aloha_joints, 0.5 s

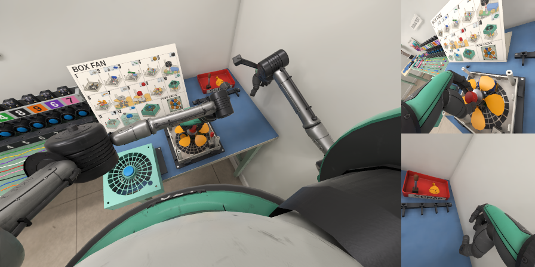R joints 10 33 -6 106 8 -83 47, 491 -364 965, 1 0 -100, 81 -59 0, 20, tips 17 22 106, 17 72 108, 6 43 75, -10 40 66, -21 39 60. L joints 56 -5 -88 75 27 -110 129, 407 -75 914, 0 -1 -100, -61 -80 0, 25, tips 15 -25 124, 24 -64 125, 7 -66 125, -10 -43 56, -22 -42 51. Torso joints 392. Base. Head -15 59. Camera 72 -18 1435, 49 -13 -86, -26 -97 0
[0.973, -0.079, -1.534, 1.305, 0.471, -1.918, 2.249, 0.26, 0.015, -0.025, 0.124, 0.024, -0.064, 0.125, 0.007, -0.066, 0.125, -0.010, -0.043, 0.056, -0.022, -0.042, 0.051, 0.175, 0.572, -0.107, 1.842, 0.137, -1.453, 0.823, 0.21, 0.017, 0.022, 0.106, 0.017, 0.072, 0.108, 0.006, 0.043, 0.075, -0.010, 0.040, 0.066, -0.021, 0.039, 0.060, 0.392, 0.000, 0.000, 0.000, -0.261, 1.024]

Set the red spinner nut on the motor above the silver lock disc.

[0.976, -0.074, -1.532, 1.293, 0.470, -1.903, 2.237, 0.10, 0.016, -0.036, 0.122, 0.023, -0.058, 0.124, 0.006, -0.061, 0.123, -0.010, -0.042, 0.056, -0.022, -0.042, 0.050, 0.175, 0.572, -0.107, 1.842, 0.137, -1.453, 0.823, 0.21, 0.016, 0.022, 0.106, 0.016, 0.072, 0.107, 0.006, 0.043, 0.074, -0.010, 0.040, 0.065, -0.022, 0.039, 0.059, 0.392, 0.000, 0.000, 0.000, -0.261, 1.024]
